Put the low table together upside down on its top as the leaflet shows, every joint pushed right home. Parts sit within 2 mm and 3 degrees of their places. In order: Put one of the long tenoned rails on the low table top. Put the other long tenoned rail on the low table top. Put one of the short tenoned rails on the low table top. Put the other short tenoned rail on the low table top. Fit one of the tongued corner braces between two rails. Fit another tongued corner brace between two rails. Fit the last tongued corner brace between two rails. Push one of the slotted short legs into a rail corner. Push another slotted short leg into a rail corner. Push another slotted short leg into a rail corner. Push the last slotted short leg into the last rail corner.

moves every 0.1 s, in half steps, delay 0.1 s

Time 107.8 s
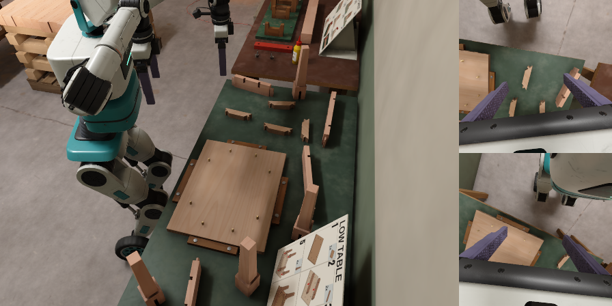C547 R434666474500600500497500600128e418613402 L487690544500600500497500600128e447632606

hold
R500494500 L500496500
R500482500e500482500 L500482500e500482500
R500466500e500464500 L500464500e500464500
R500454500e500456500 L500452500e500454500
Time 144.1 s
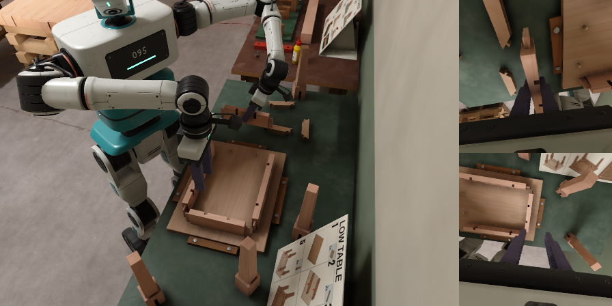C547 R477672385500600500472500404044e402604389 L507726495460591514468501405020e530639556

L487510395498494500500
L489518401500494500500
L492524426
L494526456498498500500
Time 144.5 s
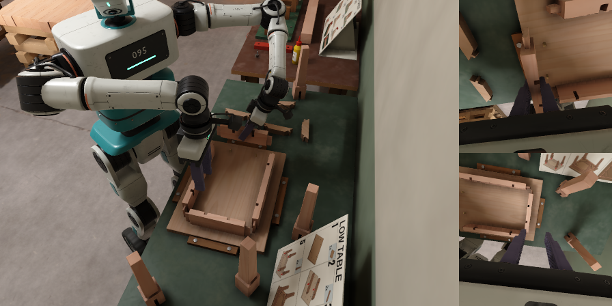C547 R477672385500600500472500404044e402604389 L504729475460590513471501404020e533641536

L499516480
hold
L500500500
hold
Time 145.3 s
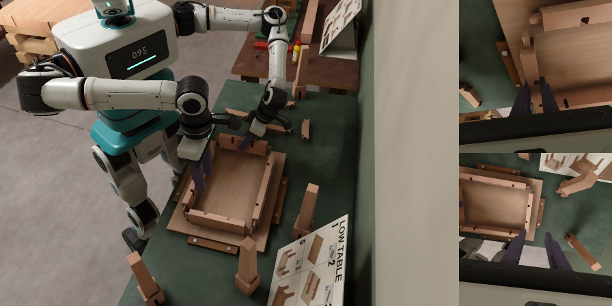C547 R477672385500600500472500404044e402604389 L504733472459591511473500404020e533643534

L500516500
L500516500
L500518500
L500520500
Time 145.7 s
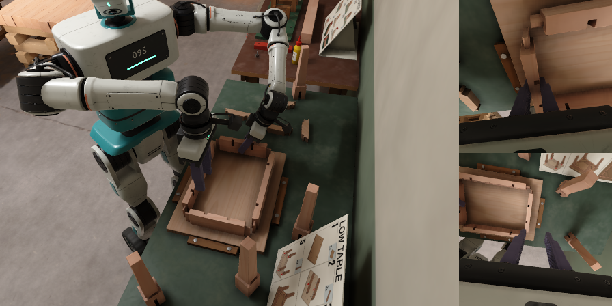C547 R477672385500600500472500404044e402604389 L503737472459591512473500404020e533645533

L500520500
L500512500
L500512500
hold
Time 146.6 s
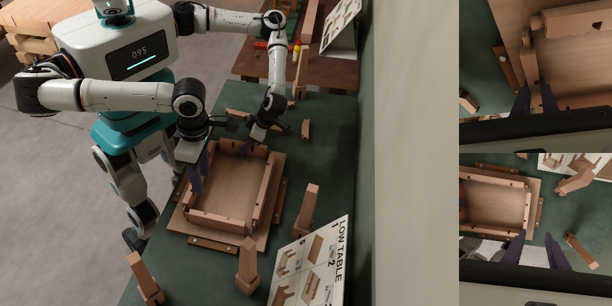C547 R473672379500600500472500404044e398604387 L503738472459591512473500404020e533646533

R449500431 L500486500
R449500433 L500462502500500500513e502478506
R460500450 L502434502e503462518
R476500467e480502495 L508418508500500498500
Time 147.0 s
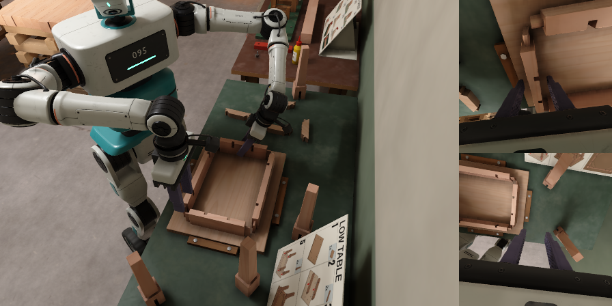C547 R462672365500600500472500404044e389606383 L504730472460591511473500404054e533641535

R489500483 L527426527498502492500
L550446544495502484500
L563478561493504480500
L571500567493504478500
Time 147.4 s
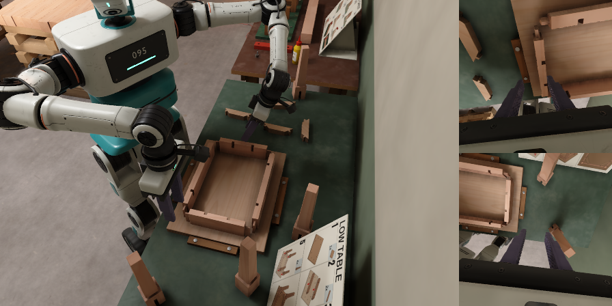C547 R461672363500600500472500404044e388606382 L511719479468594509472499404054e532635548

L575512570495504478500
L575514570493504476500
L573518568493506476500
L571528565495504478500
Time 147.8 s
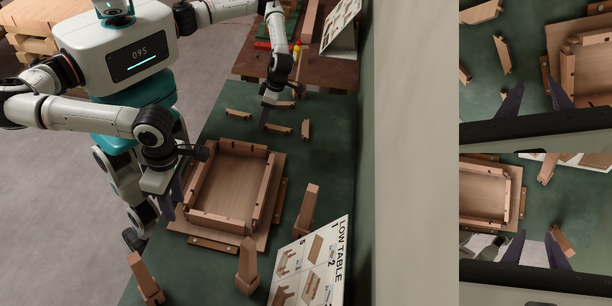C547 R461672363500600500472500404044e389606382 L528721495485599503469499405054e526636566

L563546557495504480500
L552558547497504482500
L531556529499502488500
L513542513
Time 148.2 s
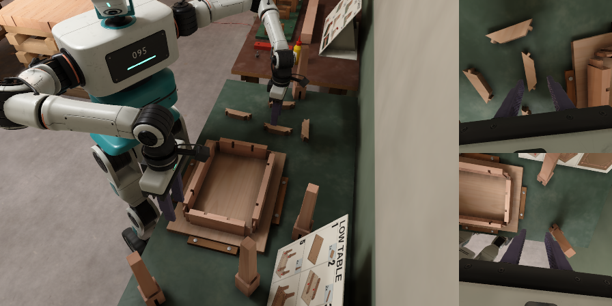C547 R461672363500600500472500404044e388606382 L541733506500600500466500406054e522639574

L504524504
hold
hold
hold
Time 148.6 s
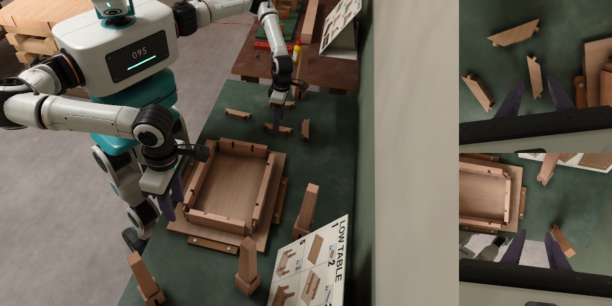C547 R461672363500600500472500404044e389606382 L541736507500600500466500406054e522639573

L500510498
L500524498
L500536498
L500542498500500500482
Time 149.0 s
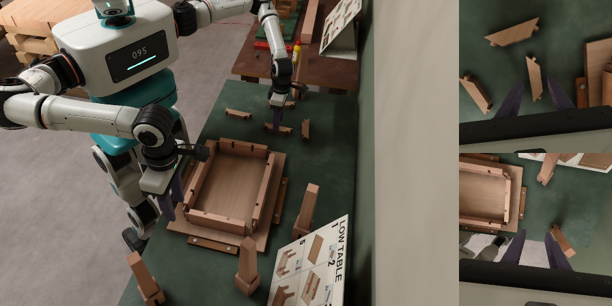C547 R461672363500600500472500404044e389606382 L541742506500600500466500406054e523640572

L500538500
L500528500e506498490
L500514500
hold
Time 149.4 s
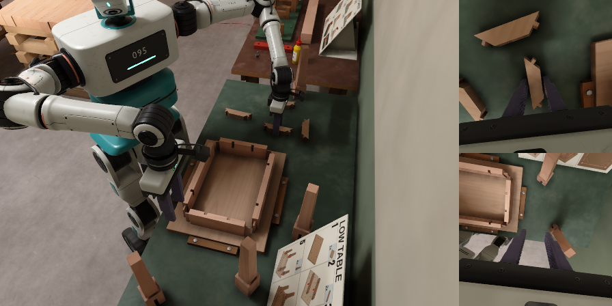C547 R461672363500600500472500404044e389606382 L541747506500600500466500406036e525641569

hold
L500500500498502500464
hold
L500500500500500500500
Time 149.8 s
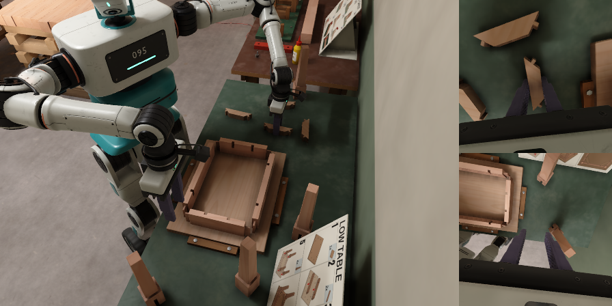C547 R461672363500600500472500404044e389606382 L541747506500600500465500406027e525641569

hold
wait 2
L500480498
L498458496
L495432488500496500500
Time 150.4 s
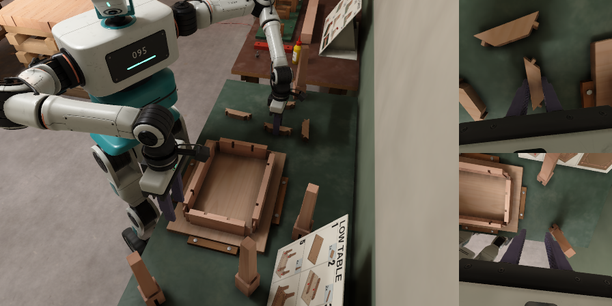C547 R461672363500600500472500404044e389606382 L541744506500600500465500406027e524640571

L491416476500494500500
L486414457502490500500
L479422439502486500500
L474440425500484500500
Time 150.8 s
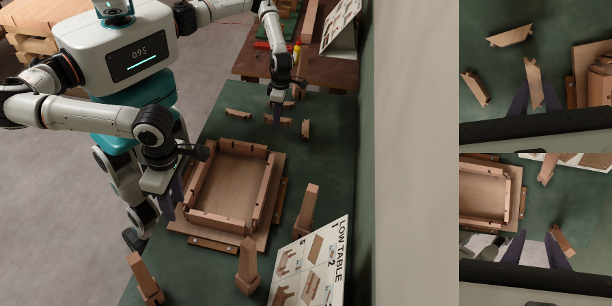C547 R461672363500600500472500404044e389606382 L538726499501600500471500404027e525637569

L470458414500482500500e532480425
L466474408500478502500e530478415
L467484402500478502500
L467492402500478500500
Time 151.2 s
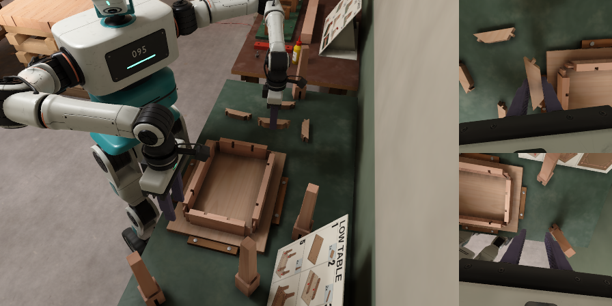C547 R461673363500600500472500404044e389607383 L532718480500600500486500401027e531633550

R500496500 L465496402498478500500
L465500404498478500500
L467500402498478500500
L467500402498478500500
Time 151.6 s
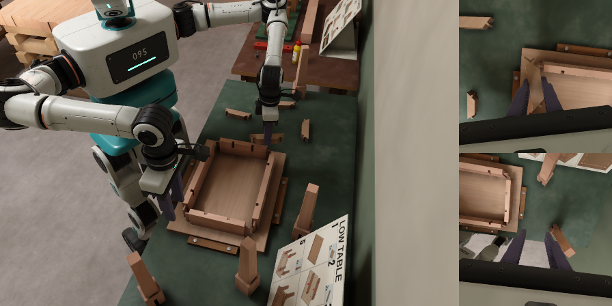C547 R461672363500600500472500404044e389606383 L524717459500600501503501400027e533633528

L467500404498478500500
L467500402498478498500
L465500402498478500500
L465500402498478500500
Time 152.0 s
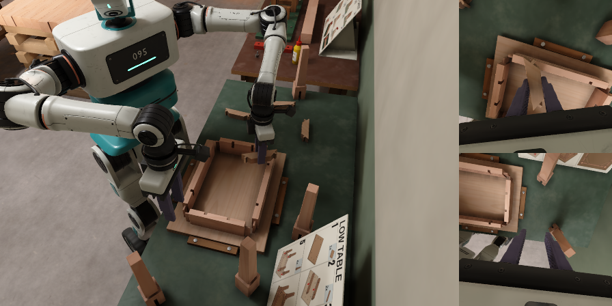C547 R461672363500600500472500404044e389606383 L516717437500600501520501402027e528634507

L467500402498478500500
L467504402498478498500e450504410
L467506402498478498500
L469512404498480498500
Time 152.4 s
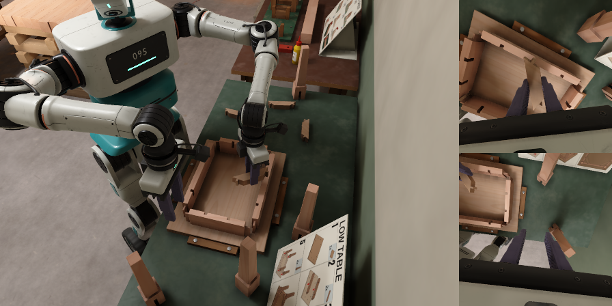C547 R461672363500600500472500404044e388605382 L507718413500600501538501408027e517636486

L470520412498480500500
L479522435498484500500
L490524461498492498500
L499518482
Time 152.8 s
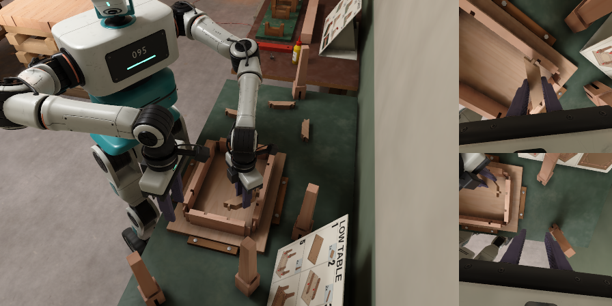C547 R461672363500600500472500404044e388606382 L502722400500600501548501412027e503641473

L500506494
hold
hold
hold
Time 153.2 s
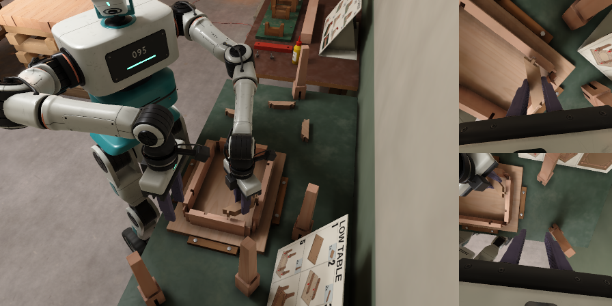C547 R461672363500600500472500404044e388606382 L502723398500600500548500412027e503642472

hold
L502508500498498500500
L502516502
L500520502
L500520500
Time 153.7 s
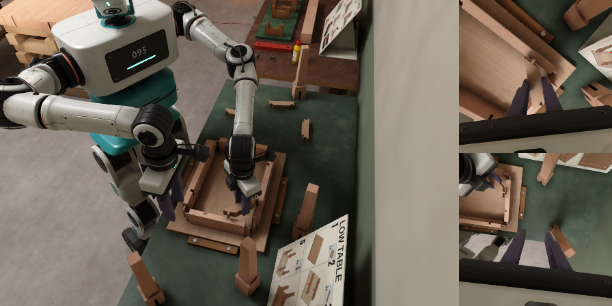C547 R461672363500600500472500404044e388606382 L502726399500600499549499413027e503643473

L500524500
L500528500
L500530500
L500528500
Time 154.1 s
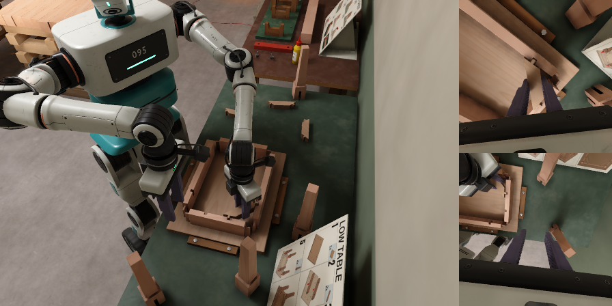C547 R461672363500600500472500404044e388606382 L502733398500600499549499413027e502647472

L500516500
hold
hold
L500508500500500502510
L500504500500500502514
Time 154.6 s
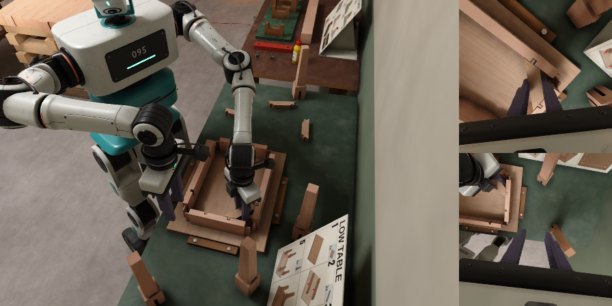C547 R461672364500600500472500404044e388606382 L502733398500600499549499413027e501647472

hold
hold
L500502500500500500500
L500494500
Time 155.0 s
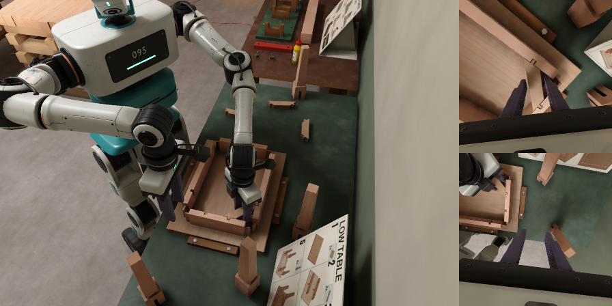C547 R461672363500600500472500404044e388606382 L502734398500600499549499413041e501648472

L500476502
L504456506500498500513
L515434525500494500500
L528422545500488500500
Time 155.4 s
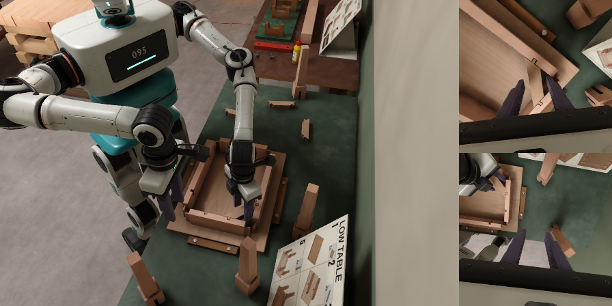C547 R461672363500600500472500404044e388606382 L503727400500600499550499413054e506642475

L541434566500484500500
L550458580502482502500
L556480591502480502500
L558494595502478502500
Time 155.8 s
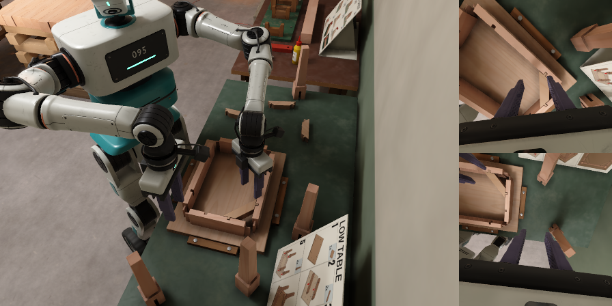C547 R461672363500600500472500404044e388606382 L512715414500600499560499420054e521634492

L558502595502478500500
L558508593502478500500
L558514593502478502500
L558514595502478502500
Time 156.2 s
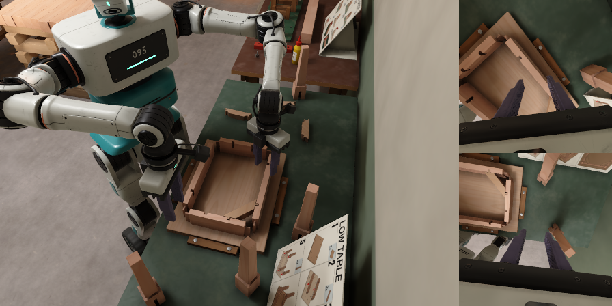C547 R461672363500600500472500404044e388606382 L527716437500600499574499433054e530633512

L556514595502478500500e518496587
L556512593502478500500e512498587
L556512591502480500500e506500580
L558512593502480500500
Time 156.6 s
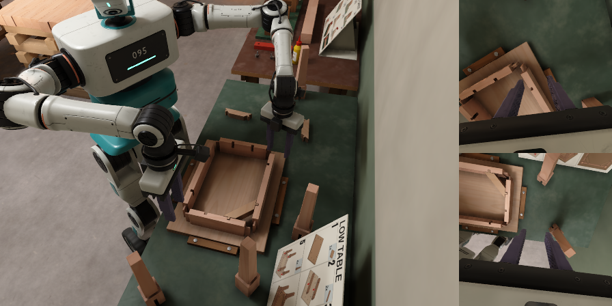C547 R461672363500600500472500404044e388606382 L539719458500600499584499446054e533633531

L558512593502478500500
L558512593500478500500
L556514593500478500500
L556516593502478500500
